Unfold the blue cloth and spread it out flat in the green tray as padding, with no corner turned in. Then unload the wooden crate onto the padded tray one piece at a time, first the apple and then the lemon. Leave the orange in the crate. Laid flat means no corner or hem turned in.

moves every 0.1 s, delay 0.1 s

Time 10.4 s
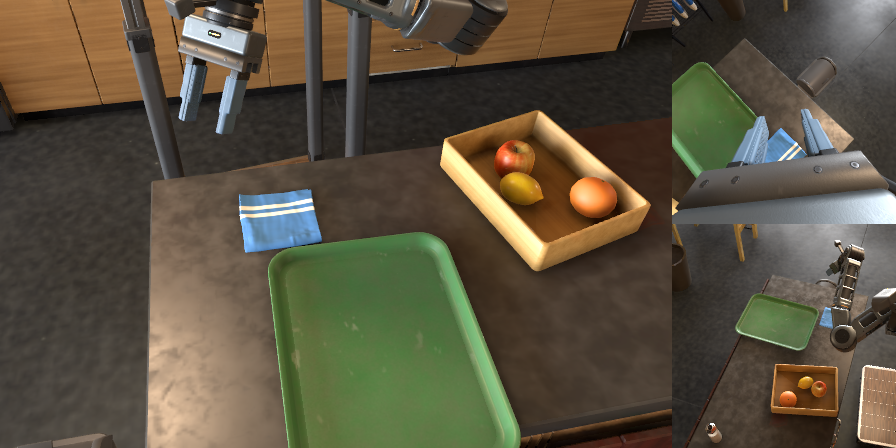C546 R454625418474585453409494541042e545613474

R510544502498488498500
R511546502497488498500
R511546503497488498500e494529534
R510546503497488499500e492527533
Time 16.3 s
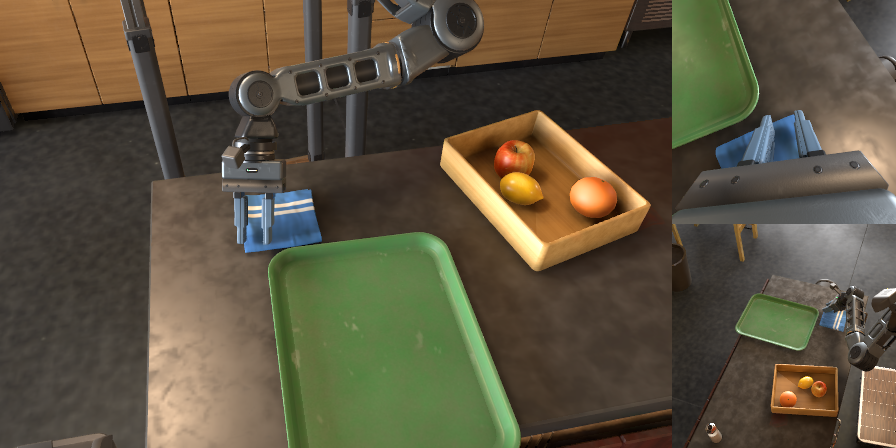C546 R464683419498581441400500503030e544630496

R499501501
Re498503502
R499501501
hold
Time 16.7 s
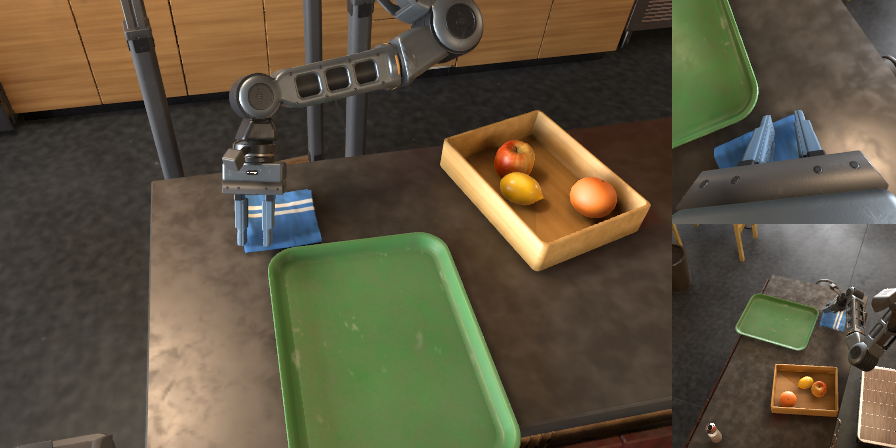C546 R464684419498581441400500503030e544631497

R499499501
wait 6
R500500501
R500501501500500500493
hold
R499501501
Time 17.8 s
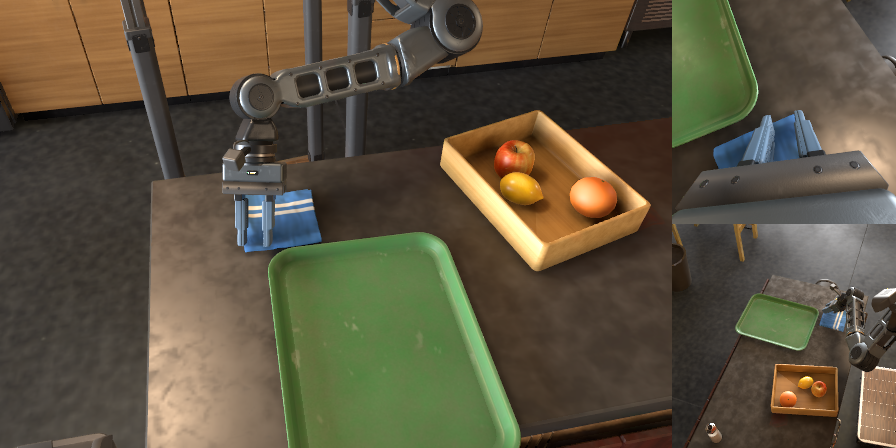C546 R464684419498581441400500503030e544631497

R499501501501500500504
hold
hold
R500501501500500500497
R500501501500500500492
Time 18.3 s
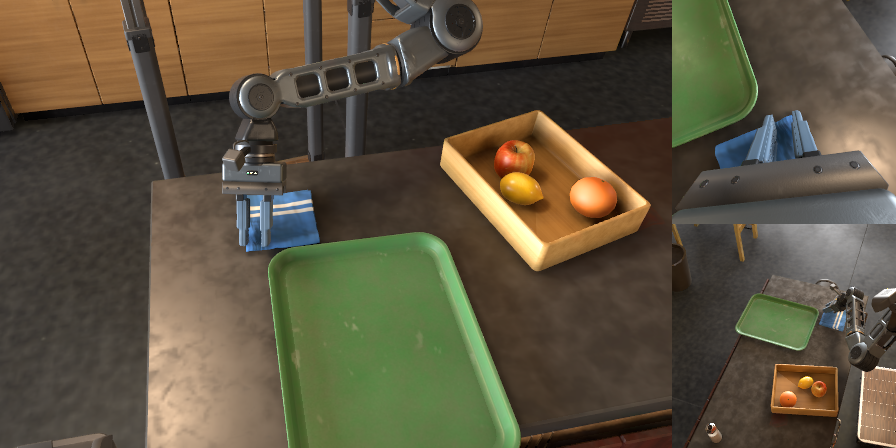C546 R464684419498581441400500503024e544631497

hold
hold
hold
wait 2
R499501500500500500494
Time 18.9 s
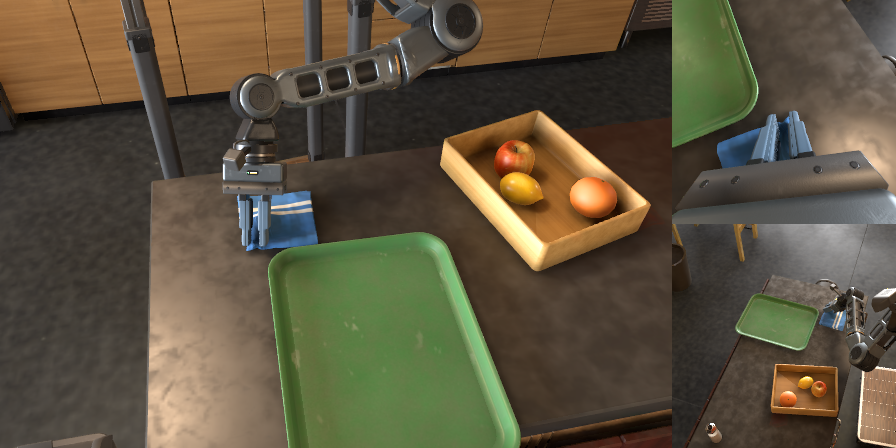C546 R464684419498581441400500503017e544631497

hold
hold
R499501501501500500497
R499501501501500500496
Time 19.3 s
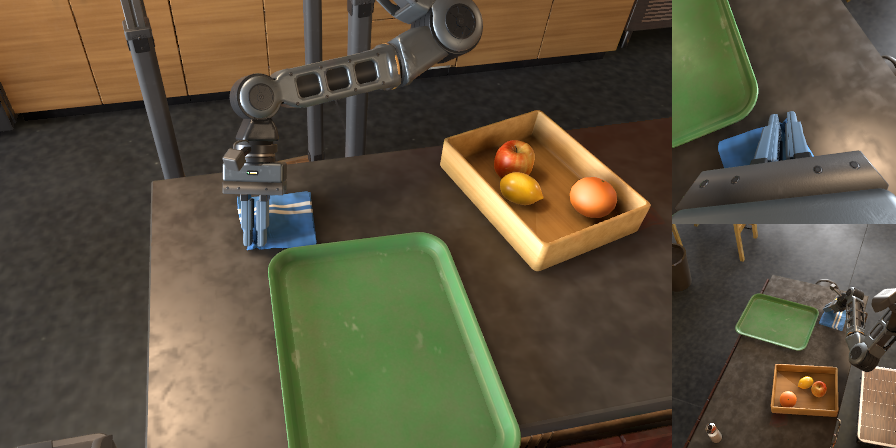C546 R464684419498581441400500503011e544631497

hold
R499501501500500500497
hold
R500501500500500500504
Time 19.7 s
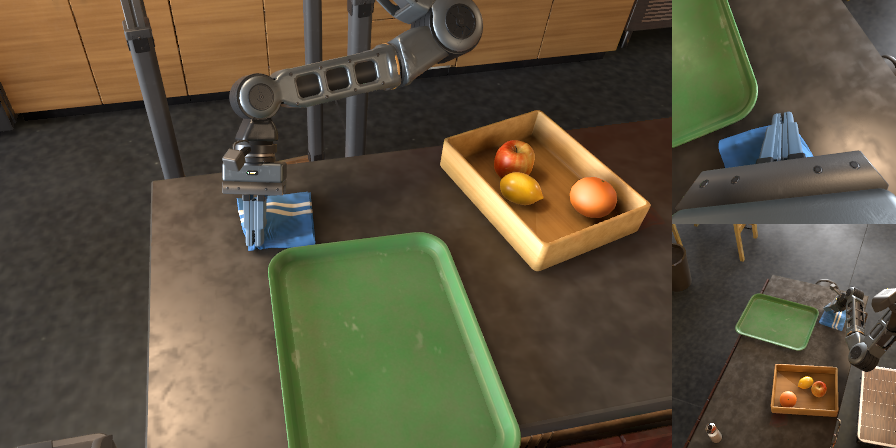C546 R464684419498581441400500503003e544631497

hold
hold
hold
hold
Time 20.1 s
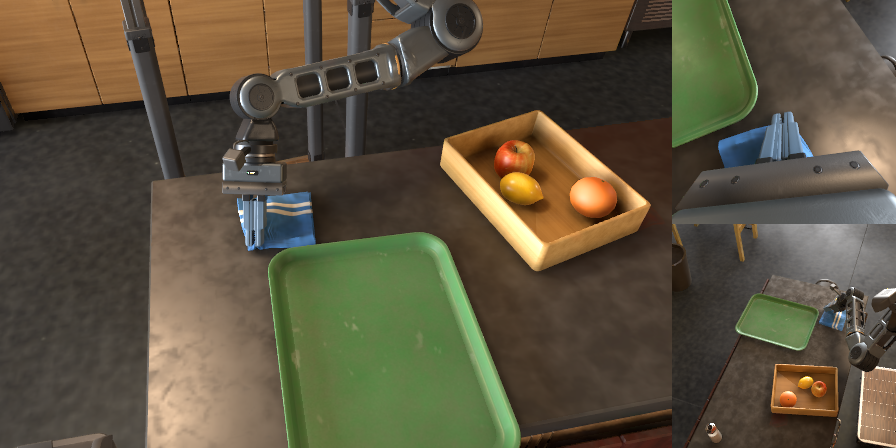C546 R464684419498581441400500503004e544631497

R499499501
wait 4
R500500500
R500502500
hold
hold
hold
R500498499500498500500
R501494497500496500500
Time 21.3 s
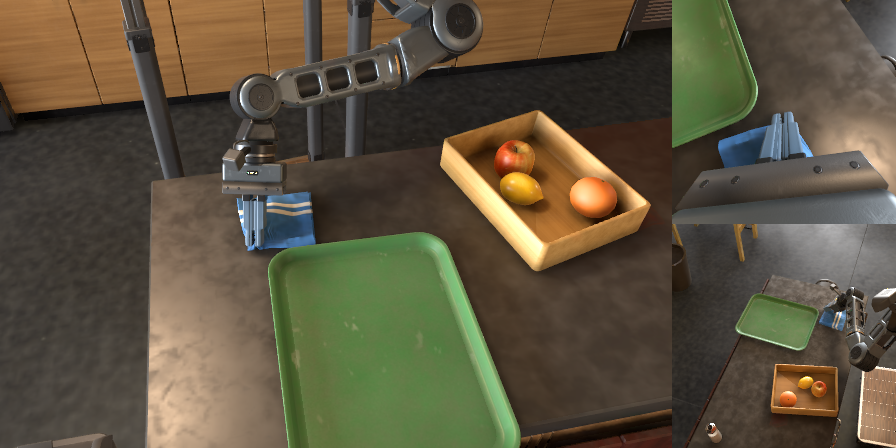C546 R464684419498581441400500502004e544631497

R502486493499492499500
R504479491499487499500
R505478489498484500500
R507482487498482500500e479518492
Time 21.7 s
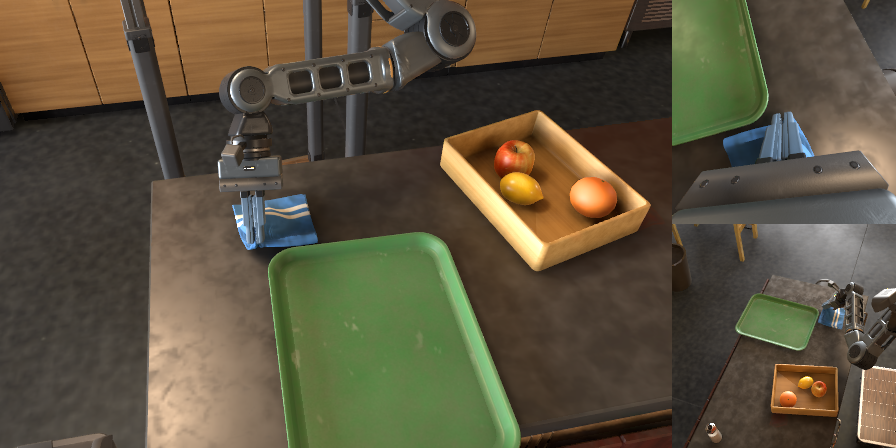C546 R465678416507580441401500489004e541633495

R508487487498481499500
R509491487498481499500
R509495487498481499500
R510497487498481499500
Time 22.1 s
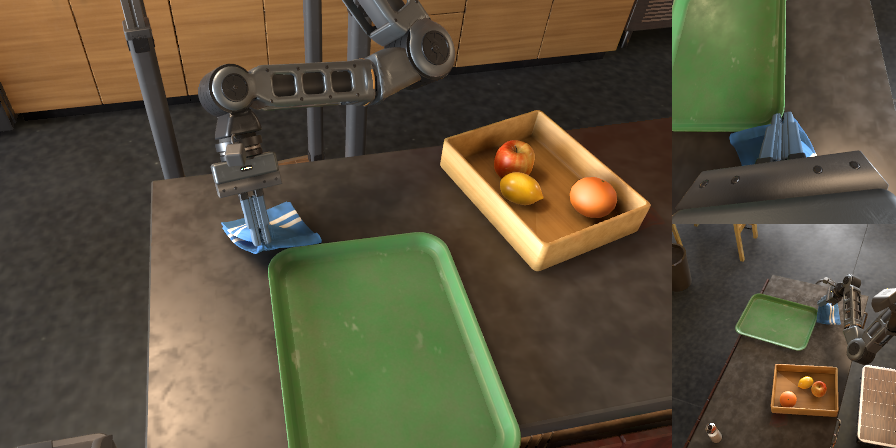C546 R469674410523579443407500463004e532640491

R510498487498481499500
R512498486498481499500
R513498486498481499500
R513498486499481499500
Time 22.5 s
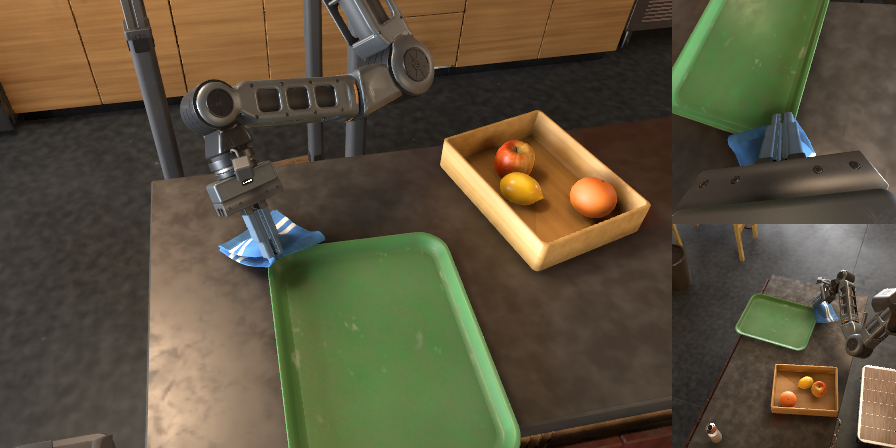C546 R475674403541577451423500436004e522646485

R514498486499481499500
R515498485498481498500
R517497483498481498500e481504485
R518497482498481498500e470512492
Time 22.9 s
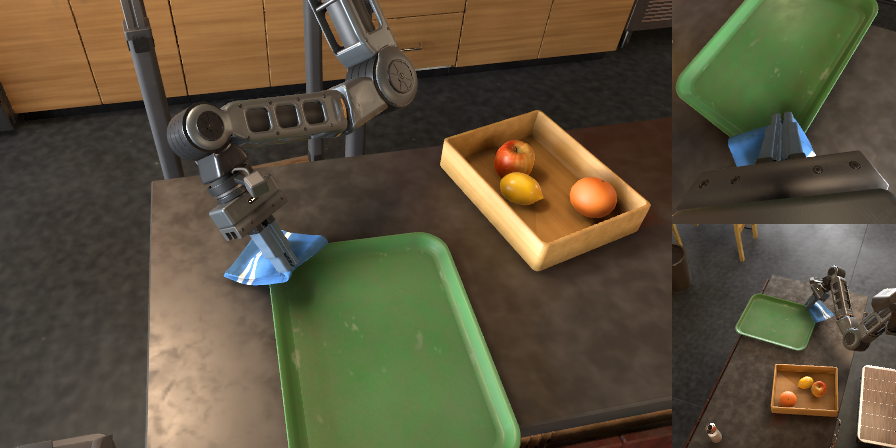C546 R482674397554576464444500417004e514648478

R521498481498481498500e458520499
R523501482499482498500e457517497
R526504481499482498500e472505488
R528505480499482497500e488493479
